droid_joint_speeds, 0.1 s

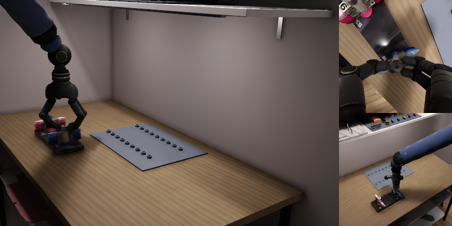R joints -7 144 -16 121 -40 32 -154, 536 -591 76, 0 -1 -100, 29 -96 1, 25, tips 0 -24 159, 15 23 160, -15 23 160. Torso joints 415. Base. Camera -592 -1293 534, 92 26 -29, 28 -96 3

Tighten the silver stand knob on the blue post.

[0.01, -0.07, 0.05, -0.01, -0.10, -0.01, 0.09, 0.90, 0.000, 0.025, 0.000, 0.000, -0.025, 0.000, 0.000, -0.024, 0.000, 0.001, 0.000, 0.000, 0.00]
